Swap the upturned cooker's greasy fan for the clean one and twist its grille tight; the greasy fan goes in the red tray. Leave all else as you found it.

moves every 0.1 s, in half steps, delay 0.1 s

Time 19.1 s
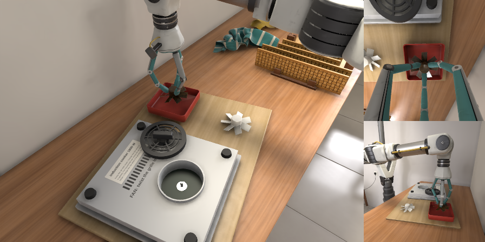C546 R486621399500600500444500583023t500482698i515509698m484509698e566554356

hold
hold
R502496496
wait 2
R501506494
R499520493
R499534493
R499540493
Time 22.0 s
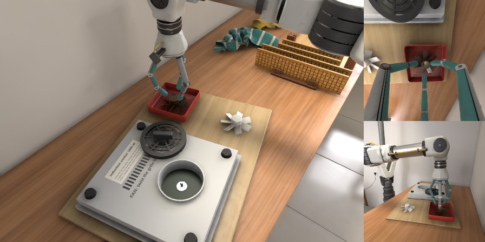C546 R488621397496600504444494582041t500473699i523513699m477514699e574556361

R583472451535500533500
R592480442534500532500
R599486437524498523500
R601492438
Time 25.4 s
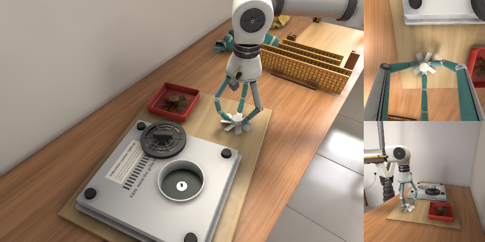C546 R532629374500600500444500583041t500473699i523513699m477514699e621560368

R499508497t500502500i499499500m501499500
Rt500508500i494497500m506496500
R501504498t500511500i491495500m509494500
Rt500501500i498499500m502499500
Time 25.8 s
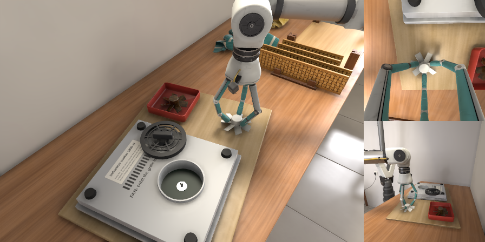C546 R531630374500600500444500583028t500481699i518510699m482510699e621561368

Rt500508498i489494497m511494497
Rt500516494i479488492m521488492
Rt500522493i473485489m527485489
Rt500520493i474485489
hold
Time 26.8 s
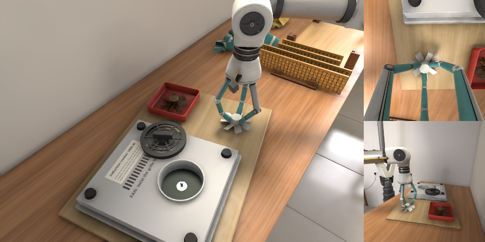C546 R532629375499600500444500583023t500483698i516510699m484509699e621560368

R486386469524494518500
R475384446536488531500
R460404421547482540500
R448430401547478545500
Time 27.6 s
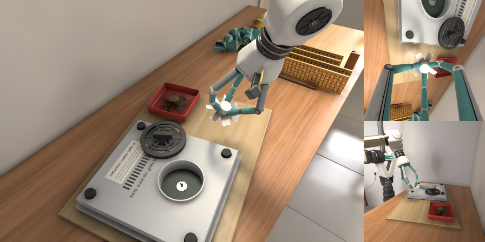C546 R519605358470591528438459567023t500483698i516510699m484509699e623551368

R416500389491466487500
R413504391481468471500
R410512397473472456500
R411520399468476447500
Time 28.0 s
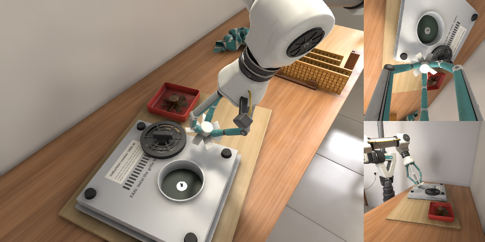C546 R507605341468592521426462556023t500483698i516510699m484509699e606551368

R420534408470480448500t500518494i473485489m526486489
R434548421476486457500
R455552445485492471500
R476548466
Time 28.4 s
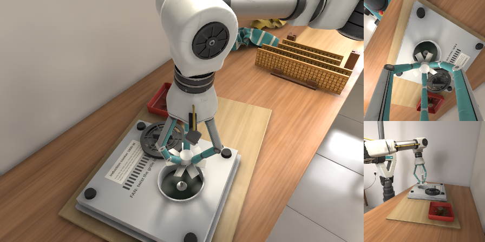C546 R495610326493600503414492550023t500483698i516510699m484509699e579551362

R490530484
hold
hold
hold
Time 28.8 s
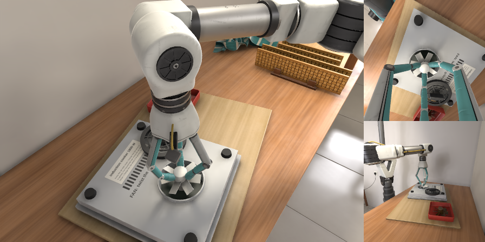C546 R493616322500600500413500549023t500483698i516510699m484509699e573555360

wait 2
R501500498
R501506498m527487489
R501510498
R501512498
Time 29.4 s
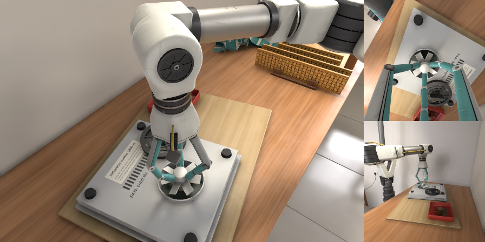C546 R493617322500600500413500549023t500483698i516510699m484509699e573555360

R499514497
R499514497
R499514497
R499514497
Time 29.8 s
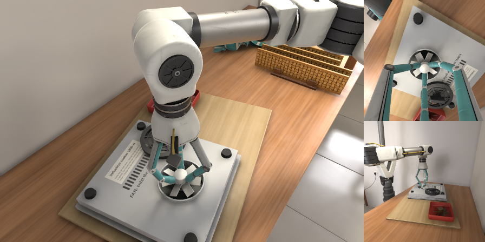C546 R493619322500600500413500549023t500483698i516510699m485510699e573556360

R502514496
R502514496
R501514498
R499514497
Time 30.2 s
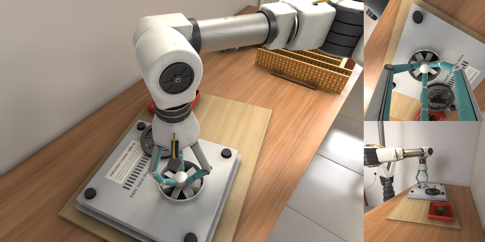C546 R493622322500600500413500549023t500483698i516510699m485510699e573558360

R499514497
R499512497
R499510497
hold
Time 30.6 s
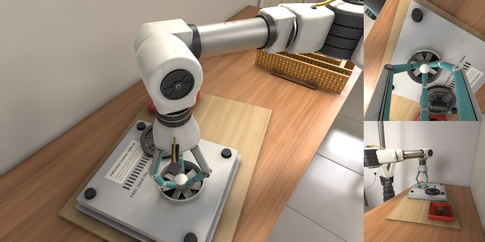C546 R493625322500600500413500549023t500483698i516510699m485510699e573559360

hold
hold
hold
hold
Rt500509497i486492495m514493495
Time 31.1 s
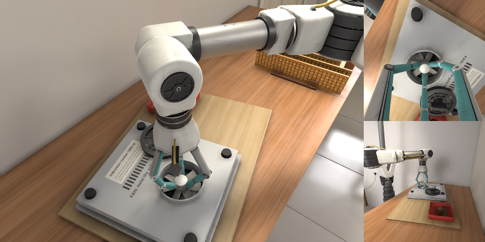C546 R493625322500600500413500549024t500483698i517510699m484510699e573559360

Rt500501500i500500501m500500501
Rt500499500i501500500m499500500
Rt500499500i501501500m499501500
Rt500498499i501501499m499501499
Rt500498500i502501500m498501500
Rt500494500i504503500m495503500
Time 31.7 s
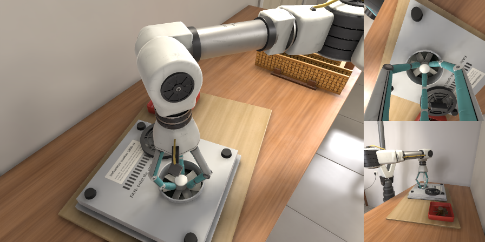C546 R493625322500600500413500549030t500480698i519511699m482511699e573559360

R502498496t500494501
Ri503502500
Rt500498501
R499490497m499500500
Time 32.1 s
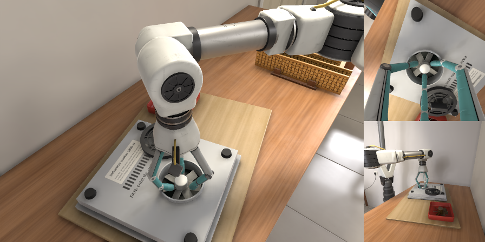C546 R493625322500600500413500549040t500474699i523514699m477514699e573559360

R499474497
R495450506t500494500i506503500m494503500
R490426522t500488500i511506500m490506500
R479422552t500484500i514508500m486508500
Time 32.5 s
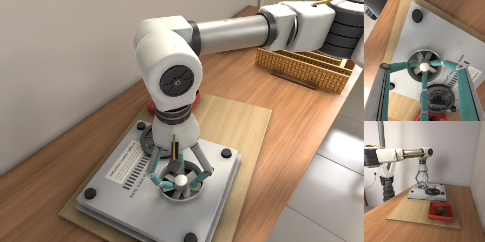C546 R493621323500600500413500549048t500469700i526515699m474515699e573558360

R465440587t500483500i515508500m485508500
R453464617t500483500i515508500m485509500
R448484630t500484500i515509500m485509500
R453494620500500500500t500484500i515509500m485509500
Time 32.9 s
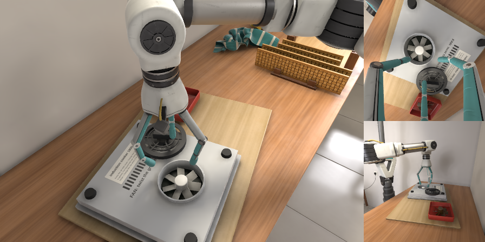C546 R487613336500600500413500549092t500447700i545526699m455526699e572553360

R465500592t500485500i514508500m486508500
R476502559t500490500
hold
R494500513
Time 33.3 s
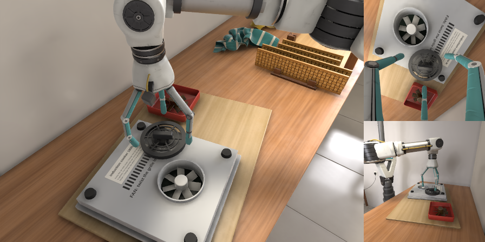C546 R482613350500600499413501549128t500430700i561535699m439535699e570552358

hold
Rm499500500
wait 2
R501510498
R501524498
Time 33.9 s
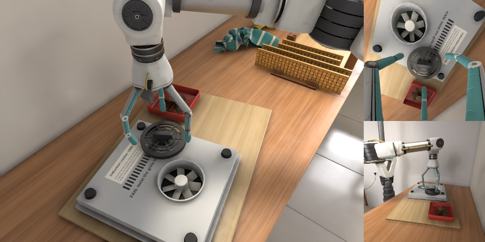C546 R481613352500600500413500549129t500429700i561535699m439535699e570552358

R501538498
R499542497
R499536497
R499528497
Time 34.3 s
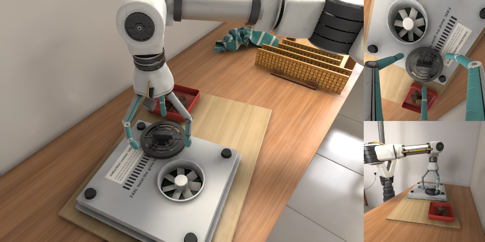C546 R481619352500600500413500549129t500429700i561535699m439535699e570554358

R501518498
R501510498t500502500i497498500m503499500
R501506498t500508500i492496500m508496500
Rt500511500i489494500m511494500
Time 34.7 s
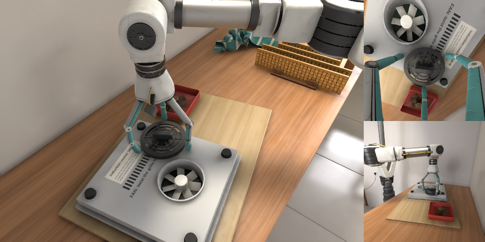C546 R481622352500600500413500549122t500432700i558533699m442534699e570556358

Rt500511500i489494500m511494500
Rt500501500i498499500m502499500
Rt500517499i477486499m523486499
Rt500535497i455473493m545473493
Rt500549492i440465484m560465484
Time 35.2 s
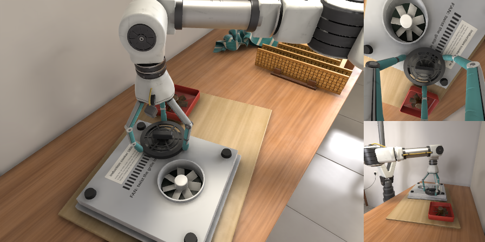C546 R481622352500600500413500549111t500438699i553531699m446532699e570557358

Rm560464484
R500496496t500546493
R501484494i441465484m560461484
R504472487501498498500
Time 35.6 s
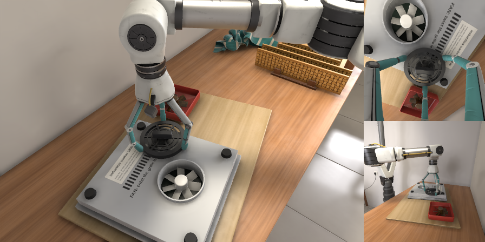C546 R481622352500600500413500549109t500440699i552531699m447533699e570557358

R514462462501490498500
R526462433500482500500e511480505
R536472402500468500500
R545484384500460500500
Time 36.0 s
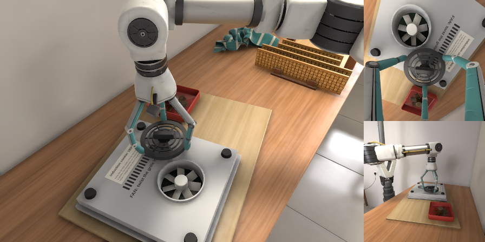C546 R483617346500600500410500544109t500440699i552531699m447533699e571554359

R547494379500456500500
R545502384500462500500
R537512405498472499500
R528524429498482499500i440466484m559461484
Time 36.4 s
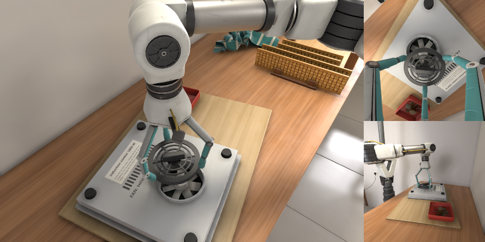C546 R490617329499600501403499524109t500440699i552531699m447533699e573554360

R516528457
R509526478
R503516490m558462485
hold
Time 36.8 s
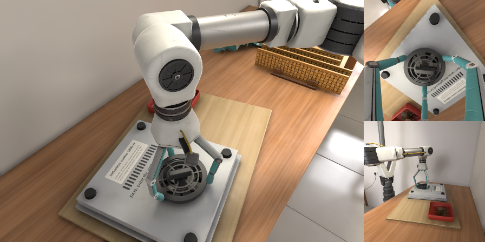C546 R493621322500600500402500518109t500440699i552532699m446532699e573556360

hold
hold
R499500497501514498500
R499502497501530498500
R499502497501554498500
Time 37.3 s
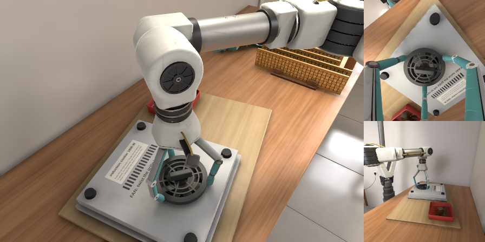C546 R493621322500600500402500519109t500440699i551532699m446532699e573557360

R499502497501578498500
R499502497500604500500
R499502497500624500500
R499502497500640500500
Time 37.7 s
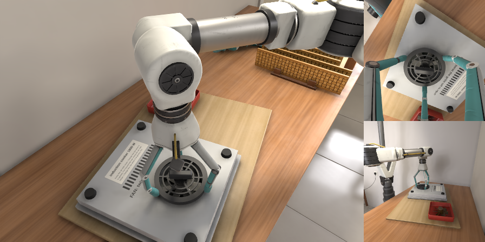C546 R493621322500600500414500551109t500440699i551532699m446532699e573557360

R499502497501650498500
R498502499499656497500
R498502499499660497500
R500502500500660500500
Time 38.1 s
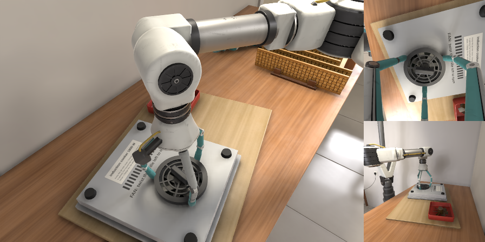C546 R492622322500600500472500596109t500440699i551532699m446532699e572557359

R501502498500660500500e502500501
R501502498500660500500
R501502498500660500500
R501502498500660500500i442465484m559462484
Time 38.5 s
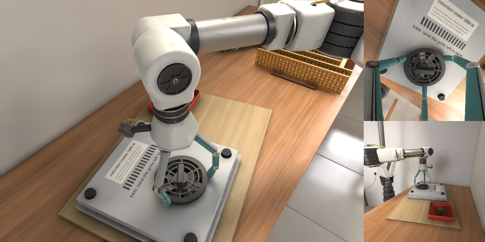C546 R492622322500600500552500585109t500440699i552532699m446532699e572557359

R501502498500660500500
R501502498500660500500
R503500499500660500500
R504500497500660500500
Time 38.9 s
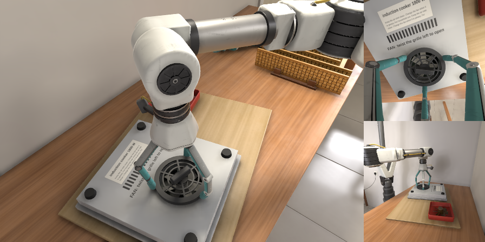C546 R492622323500600500598500519109t500440699i552531699m447532699e572557359

R504500497500660500500
R502500496500654500500i441467484m559462484
R502500496500646500500
R502500496500634500500
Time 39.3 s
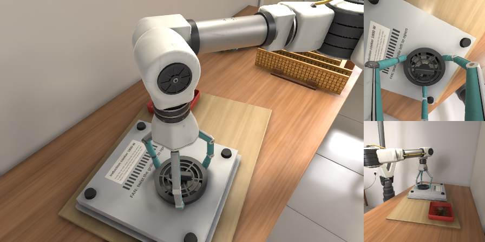C546 R493622323500600500580500440109t500440699i552531699m447532699e573558360

R503500495500620500500e504498502
R503500495500602500500
R500500496500588500500
R500500496500570500500
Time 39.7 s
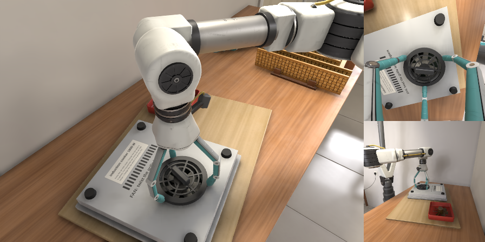C546 R493622323500600499520499402109t500439699i551531699m446532699e573558360

R500500496500558500500
R500500496500544500500
R500500496500536500500
R500500496500526500500
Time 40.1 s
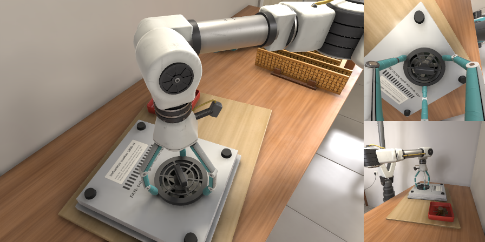C546 R493622323500600499492499400109t500439699i552531699m447532699e573558360

R500500496501518498500
R500500496501512498500
Ri441469484m559461484
R500500496500506500500
